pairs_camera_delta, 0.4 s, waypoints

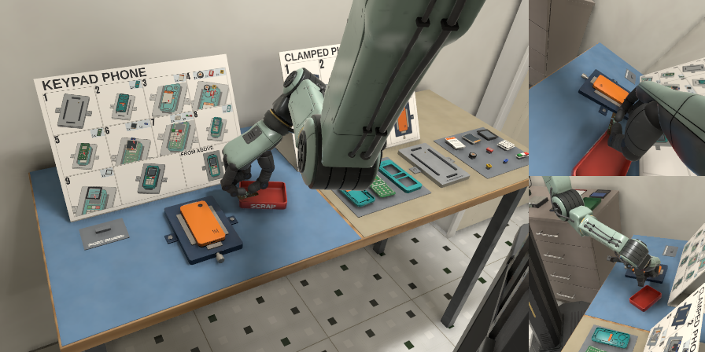R -42 38 1002, -7 80 60, -93 17 -33, 0, tips 23 43 128, 24 68 131, 8 53 76, -13 51 68. Camera 682, 7 -80 -60

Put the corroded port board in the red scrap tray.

position x=+28 y=-24 z=+35 rotation rx=+0.3 ry=+0.3 rz=-0.3 grip=+1 thumb thumb_x=+1 thumb_y=+6 thumb_z=-3 index index_x=+1 index_y=-5 index_z=-3 middle middle_x=+0 middle_y=+0 middle_z=+0 ring ring_x=+0 ring_y=+0 ring_z=+0
